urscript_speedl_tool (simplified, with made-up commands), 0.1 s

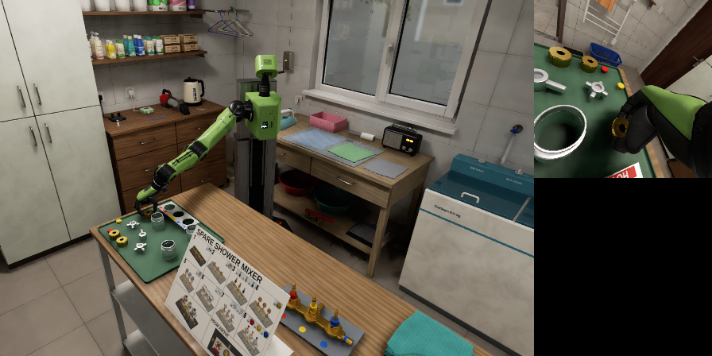R -525 923 1356, 0 100 1, -99 0 -14, 36, tips 15 19 124, 24 70 125, 6 71 125, -10 40 63. Base. Camera 1775, 2 47 88, 100 -3 0

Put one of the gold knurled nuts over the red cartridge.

speedl(in_tool([-0.001, -0.001, -0.070, 0.00, 0.00, 0.05]), a=5)
rq_move(199)
set_thumb([0.000, 0.000, 0.000])
set_index([0.000, 0.000, 0.000])
set_middle([0.000, 0.000, 0.000])
set_ring([0.000, 0.000, -0.014])
set_base([0.000, 0.000, 0.00])
